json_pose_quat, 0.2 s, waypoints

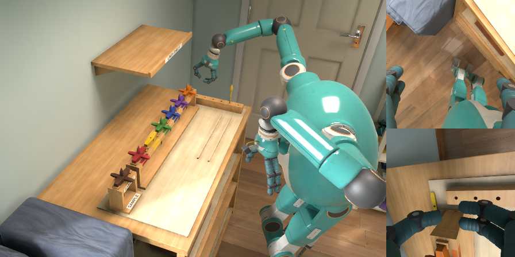R 408 -573 140, 28 -11 -95, -85 43 -30, 20, tips 0 -20 129, 12 18 131, -12 17 130. L 301 300 292, 0 0 -100, 34 -94 0, 126, tips 0 75 145, 12 -74 147, -12 -74 147. Base. Camera 588 1131 1063, -7 -81 -59, -100 5 4
{"right": {"position": [0.408, -0.573, 0.140], "rotation": [0.093, -0.519, 0.841, -0.122], "gripper": 0.020, "thumb": [0.000, -0.020, 0.129], "index": [0.012, 0.018, 0.131], "middle": [-0.012, 0.017, 0.130]}, "left": {"position": [0.301, 0.300, 0.292], "rotation": [0.001, 0.985, 0.172, -0.001], "gripper": 0.126, "thumb": [0.000, 0.075, 0.145], "index": [0.012, -0.074, 0.147], "middle": [-0.012, -0.074, 0.147]}, "base": [0.000, 0.000, 0.000]}

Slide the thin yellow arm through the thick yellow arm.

{"right": {"position": [0.443, -0.587, 0.116], "rotation": [0.091, -0.530, 0.834, -0.124], "index": [0.012, 0.018, 0.130], "middle": [-0.012, 0.018, 0.130]}}
